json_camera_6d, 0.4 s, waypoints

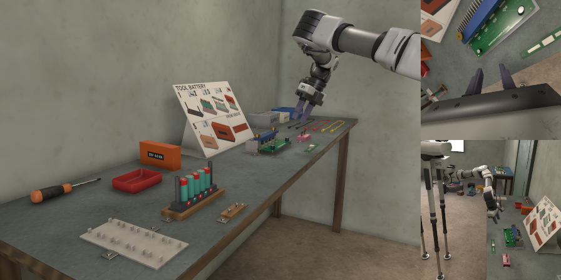R 335 -83 1211, -41 90 17, 78 25 57, 36. Base. Camera 323, -1 -98 -22
{"arm": {"position": [0.335, -0.083, 1.211], "rotation": [-0.470, -0.367, 0.803, 0.782, 0.248, 0.571], "gripper": 0.036}, "base": [0.000, 0.000, 0.000]}

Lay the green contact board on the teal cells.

{"arm": {"position": [0.416, -0.053, 1.300], "rotation": [-0.728, -0.540, 0.421, 0.568, -0.132, 0.812], "gripper": 0.036}, "base": [0.000, 0.000, 0.000]}
